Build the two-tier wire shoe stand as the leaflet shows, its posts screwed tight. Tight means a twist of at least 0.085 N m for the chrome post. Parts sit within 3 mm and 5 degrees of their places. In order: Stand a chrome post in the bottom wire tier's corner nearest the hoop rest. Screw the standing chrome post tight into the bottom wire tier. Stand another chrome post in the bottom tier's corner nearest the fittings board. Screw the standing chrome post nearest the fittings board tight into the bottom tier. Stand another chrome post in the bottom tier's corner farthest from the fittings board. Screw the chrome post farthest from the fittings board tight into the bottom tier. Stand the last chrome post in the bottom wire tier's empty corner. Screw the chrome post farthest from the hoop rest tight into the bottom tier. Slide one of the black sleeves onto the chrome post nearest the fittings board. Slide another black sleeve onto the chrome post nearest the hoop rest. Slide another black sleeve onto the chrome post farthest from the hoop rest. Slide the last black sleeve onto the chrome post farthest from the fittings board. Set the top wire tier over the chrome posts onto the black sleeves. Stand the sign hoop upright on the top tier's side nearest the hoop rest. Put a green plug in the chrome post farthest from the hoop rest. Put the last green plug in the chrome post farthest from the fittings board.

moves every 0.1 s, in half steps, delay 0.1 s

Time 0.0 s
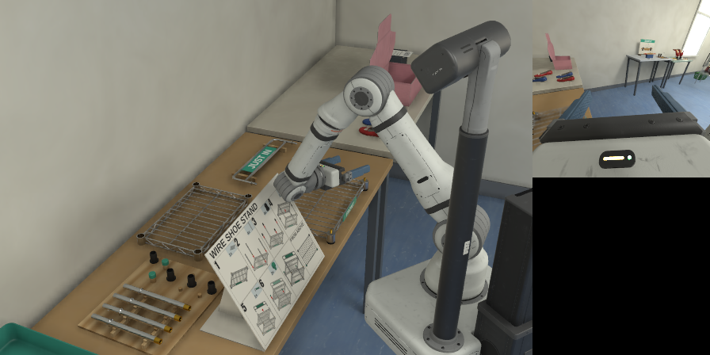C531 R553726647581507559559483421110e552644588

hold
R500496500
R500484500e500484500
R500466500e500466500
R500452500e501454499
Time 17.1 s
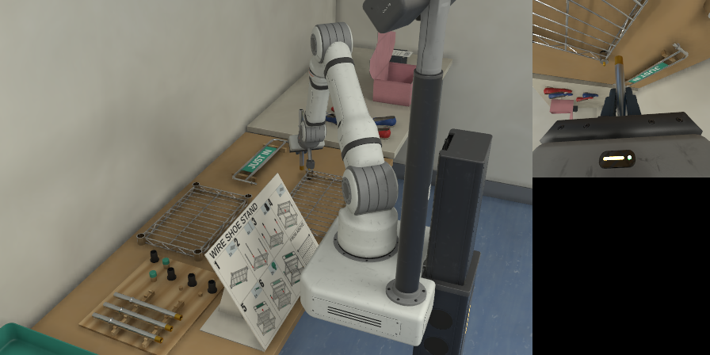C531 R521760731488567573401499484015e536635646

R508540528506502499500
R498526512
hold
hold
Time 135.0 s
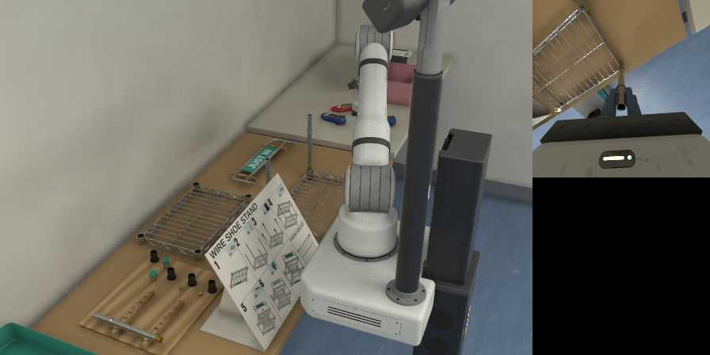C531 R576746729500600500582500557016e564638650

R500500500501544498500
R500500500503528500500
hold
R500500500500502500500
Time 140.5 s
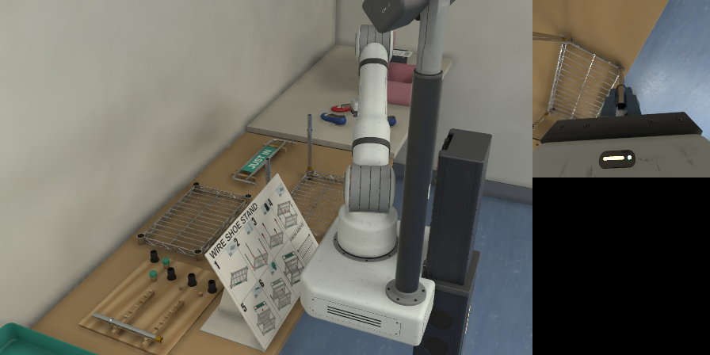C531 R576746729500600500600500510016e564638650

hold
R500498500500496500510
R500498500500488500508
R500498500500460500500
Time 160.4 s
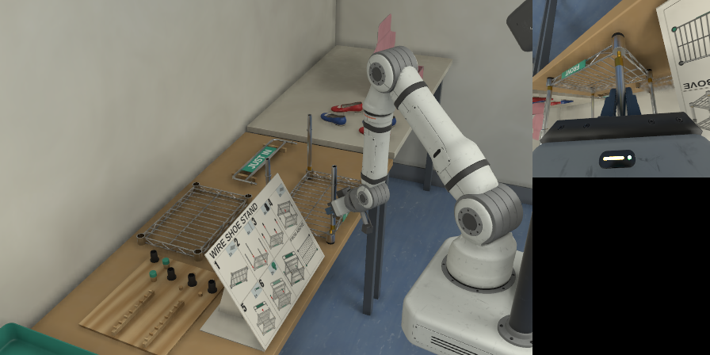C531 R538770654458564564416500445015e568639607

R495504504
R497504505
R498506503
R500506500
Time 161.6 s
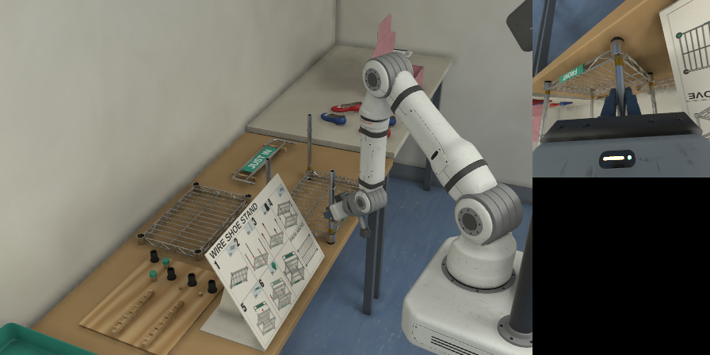C531 R537774655458564565416500446015e566643610

hold
hold
hold
hold
hold
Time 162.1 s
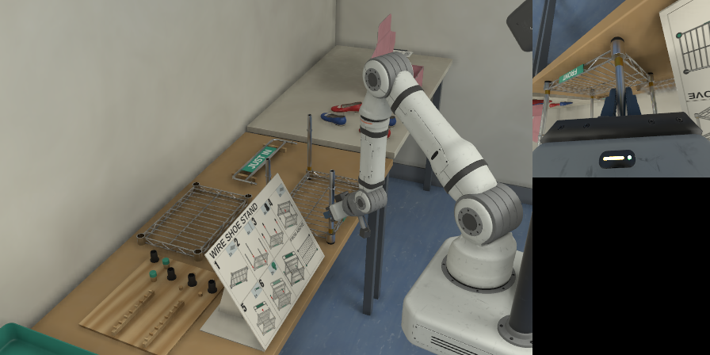C531 R537774655458564564416500446015e566643610

R500500500500500500516
hold
hold
hold
hold
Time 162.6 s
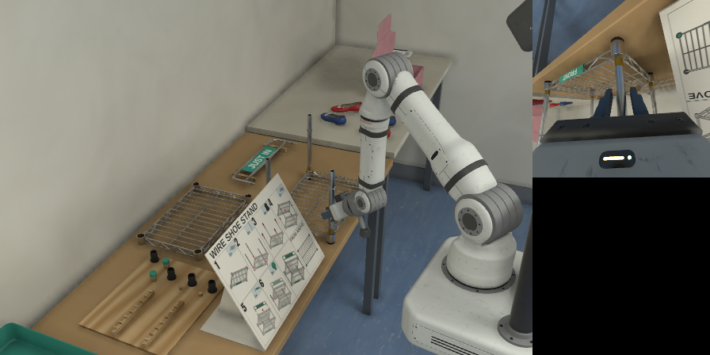C531 R537774655458564564416500445031e566644610

hold
R501492498498500499500
R501468498495500497500
R501442498490500494500
R501420498484500491500
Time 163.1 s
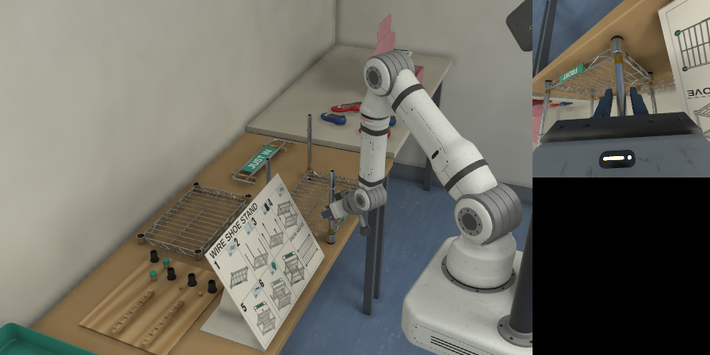C531 R537772655459565563416500446031e568640608

R504416498479500485500
R504434498472500481500
R501456498467500478500
R501470498463500476500
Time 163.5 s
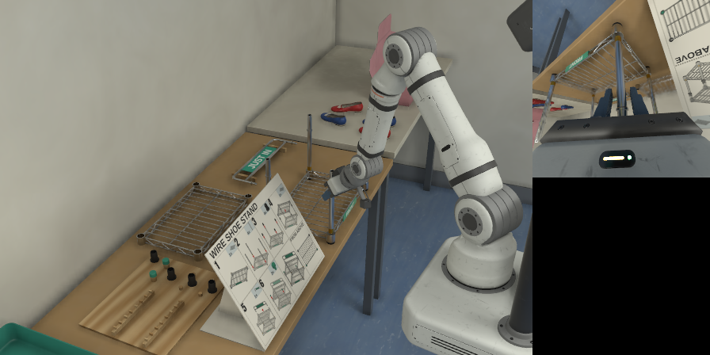C531 R538756654465578553416500446031e576623595

R502474497461500475500
R504476493460500474500
R504476493460500474500
R504478493461500475500
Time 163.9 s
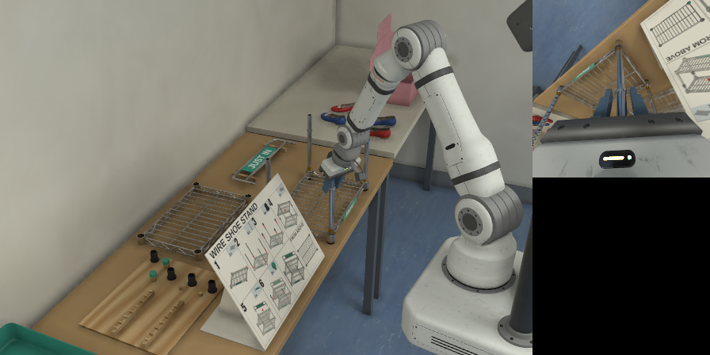C531 R538750654481594529416500446031e579619591

R506478494465500477500
R505484496472500481500
R502488497480500486500
R502494497490500494500
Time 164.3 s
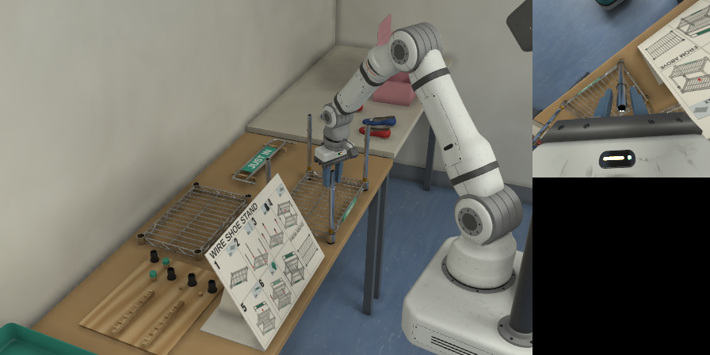C531 R538745653497600505416500446031e577621594

R501498498
hold
hold
hold
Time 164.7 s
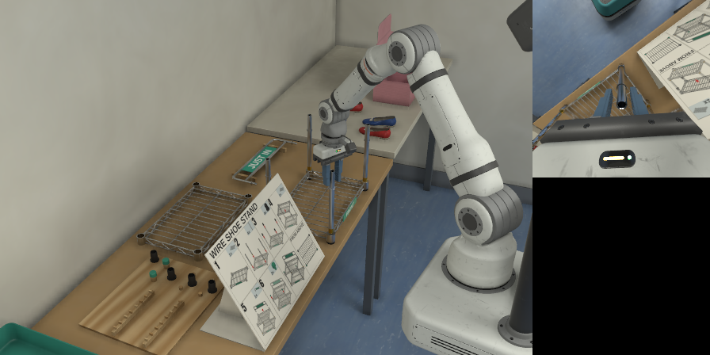C531 R538745652499600500416499446031e577622595

hold
R500500500500500500478
R500500500500508500500
R500500500500542500500
R501500498500578500500
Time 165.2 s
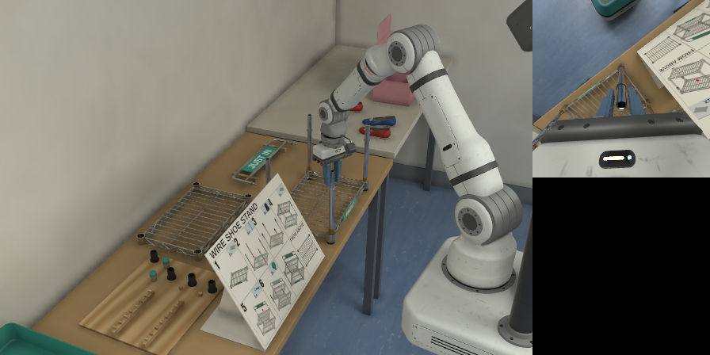C531 R538745652499600500415500447020e577622595

R501500498500596500500
R500500500500600500500
R498500499500600500494
R498500499500600500500
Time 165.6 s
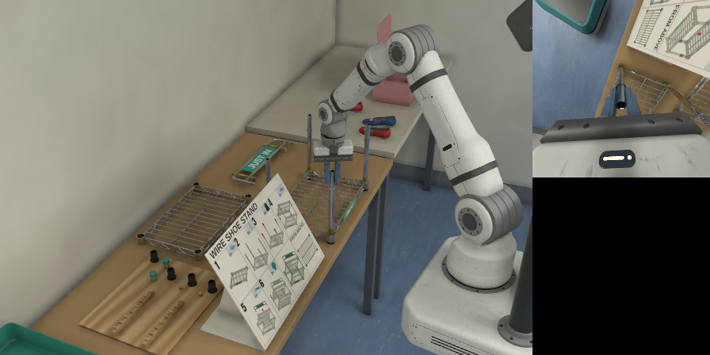C531 R539745652500600500400500508015e576622595

R498500499499600502500
R498500499499600502500
R498500499499600502500
R497500501500600500500
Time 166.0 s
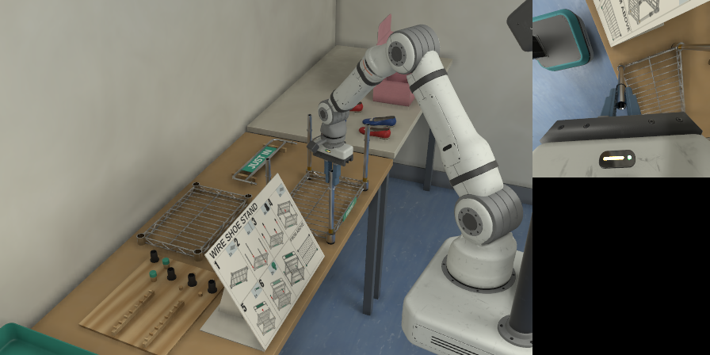C531 R539745652500600500431500573015e576622595

R497500501500602500500
R497500501502602501500
R497500501502600501500
R496500502502600501500
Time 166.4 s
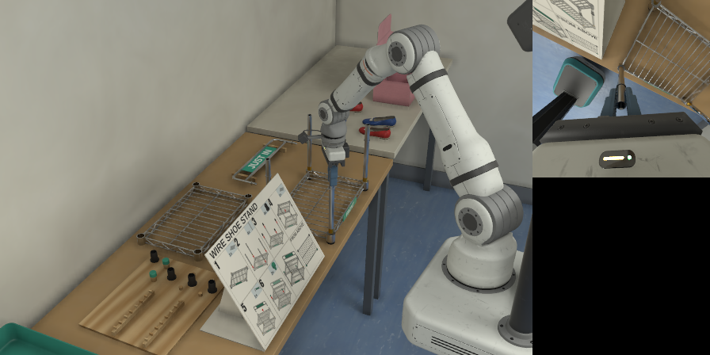C531 R539745652500600500498500600015e576622595

R496500502502600501500
R496500502502594501500
R496500502502560501500
hold
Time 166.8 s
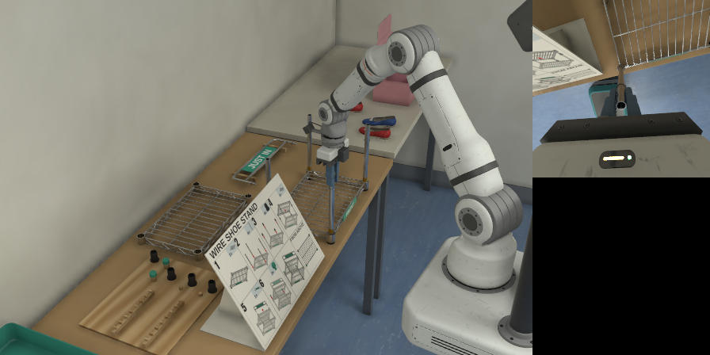C531 R539745652500600499564500577015e576623595

hold
R498500503502500501500
R500500500500500500500
hold
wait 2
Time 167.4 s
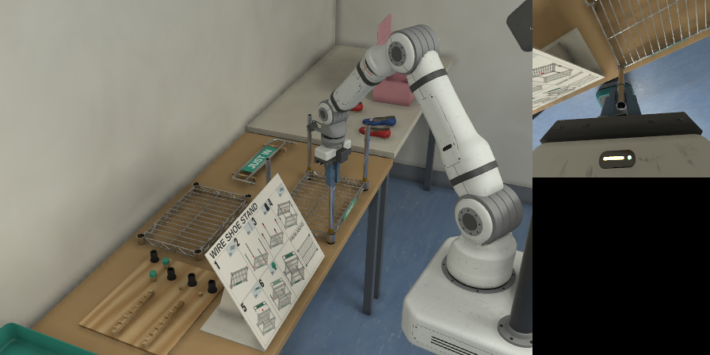C531 R539745652500600499572500570015e577622595

R499500502500496500510
R498500503502486501509
R498500503502452501500
R499500502500416500500
R500500500500396500500
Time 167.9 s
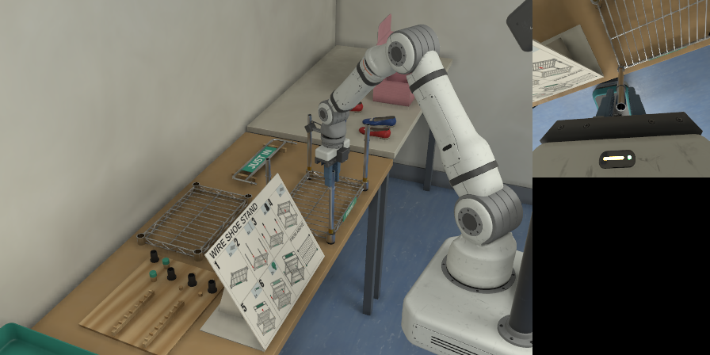C531 R538745652500600500560500580024e576622595

R500500500500394500500
R501498498500394500500
R501498498500394500500
R500500500500392500500
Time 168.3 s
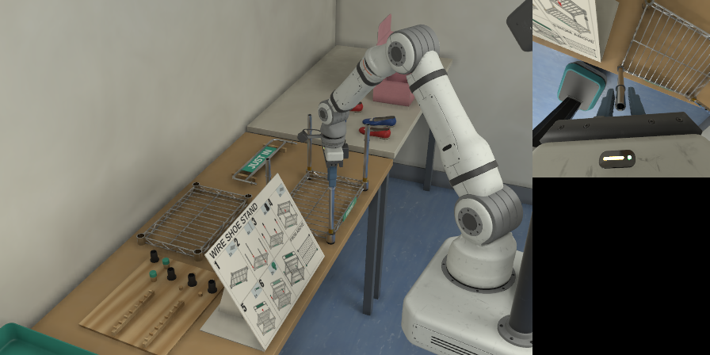C531 R538745652500600500488500599024e577622595

R500500500501392498500
R500500500501394498500
R500500500500394500500
R500500500498394499500
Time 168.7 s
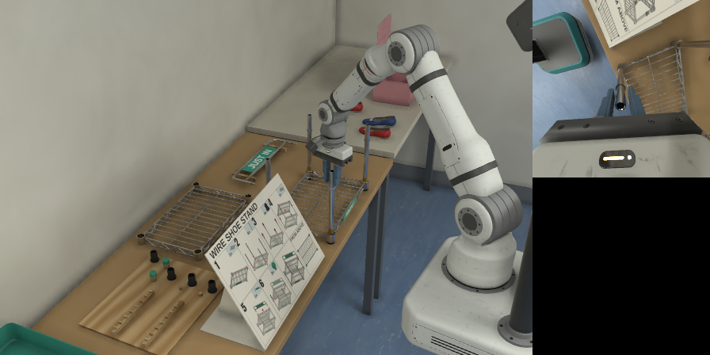C531 R538745652500600500421500562024e576622594

R500500500498392499500
R500500500500392500500
R500498500500394500500
R500498500500394500500
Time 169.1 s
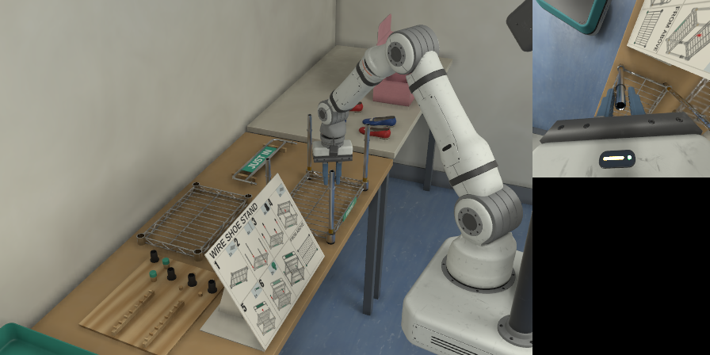C531 R538745652500600500401500488024e576623595

R500500500500394500500
R500500500500394500500
R500500500500392500500
R500500500500392500500
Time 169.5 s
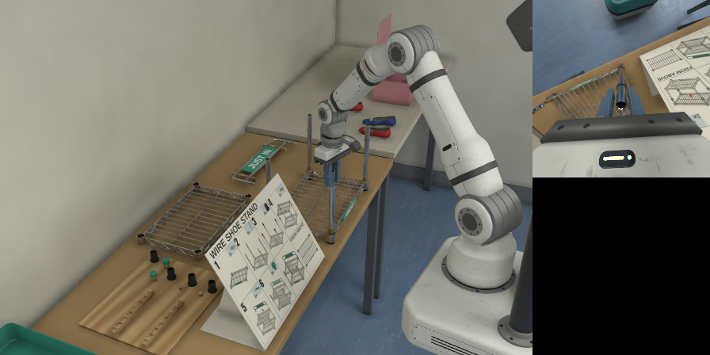C531 R538745652500600500437500422024e576623595

R500500500500394500500
R500498500500394500500
R500498500500394500500
R500500500502394501500
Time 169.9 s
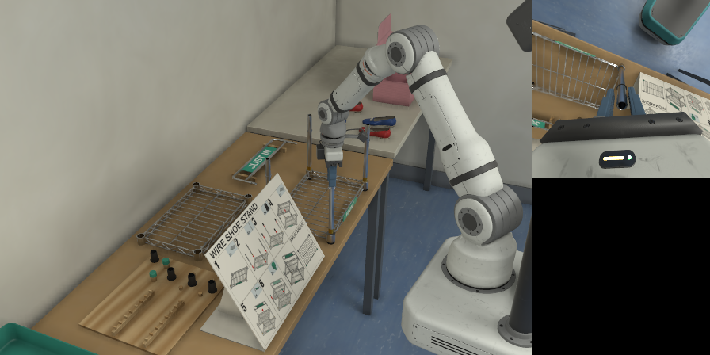C531 R538745652500600499511499401024e576623595

R500500500502392501500
R503500499500392500500
R503500499501394498500
R500500500501394498500
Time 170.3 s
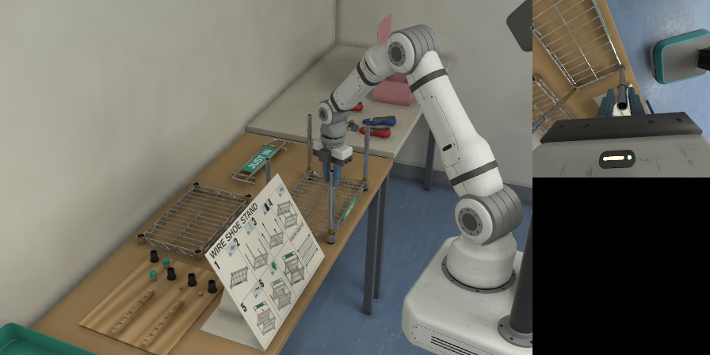C531 R538745652500600500578500437024e576623595

R498498499500394500500
R500500500500394500500
R502500501500400500500
R500500500500436500500
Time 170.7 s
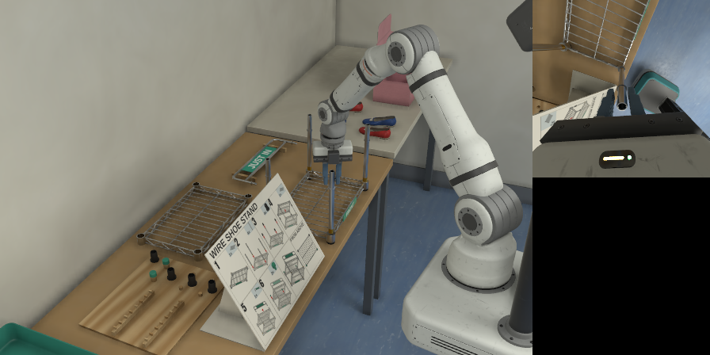C531 R538745652500600500600500510024e576623595

R500498500500476500500
hold
hold
R500500500500504500485
